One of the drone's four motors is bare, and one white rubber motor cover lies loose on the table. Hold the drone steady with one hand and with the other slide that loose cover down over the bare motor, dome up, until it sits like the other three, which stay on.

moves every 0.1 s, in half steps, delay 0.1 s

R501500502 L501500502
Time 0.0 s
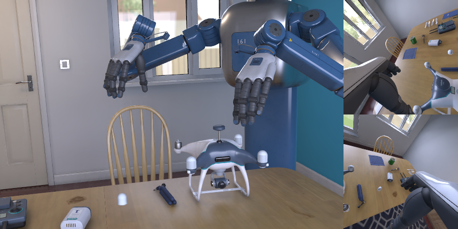C512 R461547597501600501445501417136t521485675i530648677m506649678r482650673l460647646e444532719 L560562528500600501556499583136t521515675i530352677m506351678r482350673l460353646e675557559

hold
Li501500500m501500500r500515502l500503502
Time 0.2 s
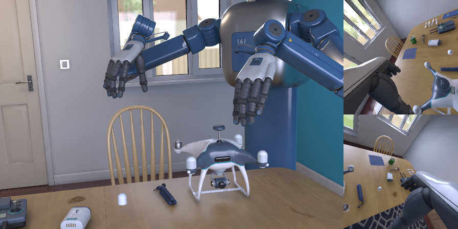C512 R461546597501600501445501417136t521485675i530648677m506649678r482650673l460647646e444532719 L560562528500600501556499583136t521515675i530352677m506351678r482350673l460353646e675557559

Li503500500m502500500r501559491l502532509
Li503500500m503500500r502584458l508576494
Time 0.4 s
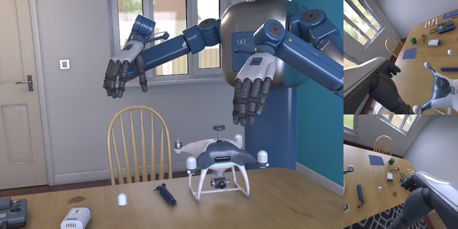C512 R461546597501600501445501417136t521485675i530648677m506649678r482650673l460647646e444532719 L560562528500600501556499583136t521515675i530352677m506351678r482360674l460356647e675557559

Lr503570425l510586454
Lr502532436l507554436
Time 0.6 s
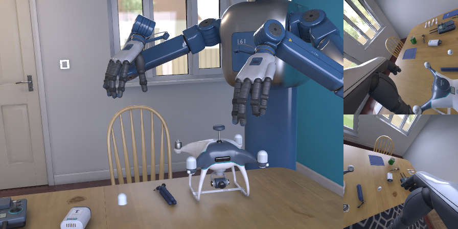C512 R461546597501600501445501417136t521485675i530648677m506649678r482650673l460647646e444532719 L560562528500600501556499583136t521515675i533352677m508351678r484427646l466413650e675557559

Lr501506466l501515450
Li501500500r501500491l500498478
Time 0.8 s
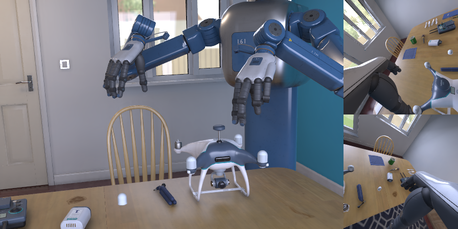C512 R461546597501600501445501417136t521485675i530648677m506649678r482650673l460647646e444532719 L560562528500600501556499583136t521516675i533352677m509351678r485444600l470447599e675557559

Lr501500497l501500495
Lr500499498l501500497
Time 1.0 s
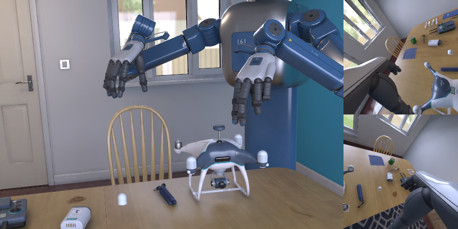C512 R461546597501600501445501417136t521485675i530648677m506649678r482650673l460647646e444532719 L560562528500600501556499583136t521516675i534352677m509351678r486444596l469445587e675557559

Ri501500500m501500500r500485502l500497502 Ll501499498
Ri503500500m502500500r501441491l502469509 Ll501499498
Ri503500500m503500500r502416458l509424494 Ll500499499
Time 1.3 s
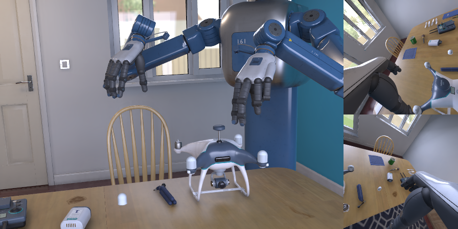C512 R461546597501600501445501417136t521485675i530648677m506649678r482646673l460646646e444532719 L560562528500600501556499583136t521516675i534352677m509351678r486443594l470445586e675557559

Rr503430425l510414454
Rr502469435l506446436
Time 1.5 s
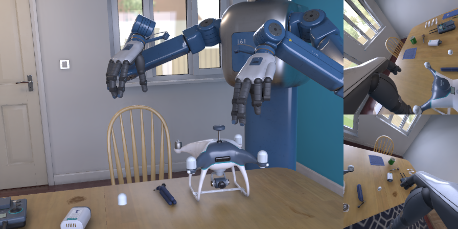C512 R461546597501600501445501417136t521485675i532648677m508649678r483588661l464608655e444532719 L560562528500600501556499583136t521516675i534352677m509351678r486443594l470445585e675557559

Rr501494470l501486452
Ri501500500r501500496l500501478
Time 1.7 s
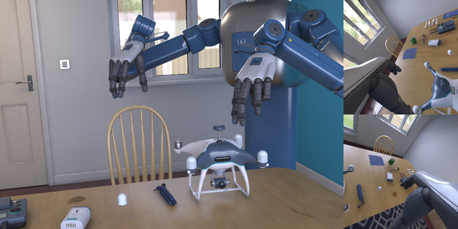C512 R461546597501600501445501417136t521484675i533648677m509649678r485557604l470553608e444532719 L560562528500600501556499583136t521516675i534352677m509351678r486443594l469445585e675557559

Ri501498501r501500496l501502491 Li500502501
R502508496t500504501i500493501m500496500l501501495 L505504504500500503500t500496501i500507501m500504500
